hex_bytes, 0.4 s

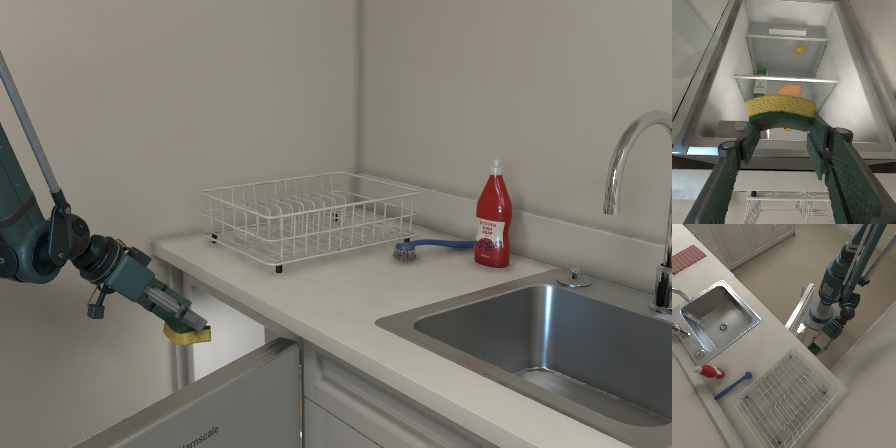R -302 567 1467, 58 67 46, -62 0 78, 73. Camera 1406, 0 25 97, 100 0 0

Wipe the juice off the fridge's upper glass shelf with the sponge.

8118AFA6A8377C38318F6
